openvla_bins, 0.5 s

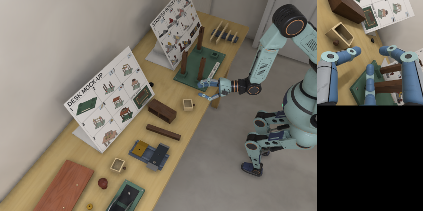R 212 -86 1414, -98 5 21, -2 -99 14, 42, tips 0 -29 146, 25 14 146, -25 15 147. Base. Camera 1167, 1 -59 -80

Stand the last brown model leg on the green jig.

106 157 106 180 118 82 76 128 128 128 128 128 128 128 128 128 128 128 128
